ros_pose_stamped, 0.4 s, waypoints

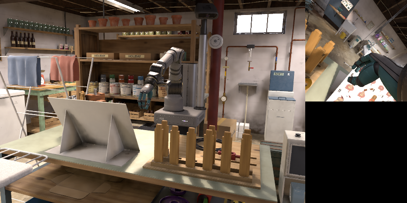R 654 42 233, 20 0 -98, 97 -16 19, 22, tips 13 22 105, 20 57 105, 5 57 105. Base. Camera 1742 509 461, -92 -36 -17, -37 93 1
pose: {position: {x: 0.6537, y: 0.0416, z: 0.2332}, orientation: {x: 0.758, y: 0.645, z: 0.073, w: 0.065}}
gripper: {position: 0.0223}
thumb: {thumb_x: 0.0126, thumb_y: 0.0218, thumb_z: 0.1046}
index: {index_x: 0.0197, index_y: 0.0567, index_z: 0.1052}
middle: {middle_x: 0.0054, middle_y: 0.0568, middle_z: 0.1048}
base: {forward: 0.0000, left: 0.0000, turn_left: 0.000}

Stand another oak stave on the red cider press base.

pose: {position: {x: 0.6959, y: 0.1575, z: 0.2146}, orientation: {x: 0.704, y: 0.704, z: 0.063, w: 0.062}}
thumb: {thumb_x: 0.0127, thumb_y: 0.0217, thumb_z: 0.1045}
middle: {middle_x: 0.0053, middle_y: 0.0568, middle_z: 0.1048}
base: {forward: 0.0000, left: -0.0002, turn_left: 0.000}
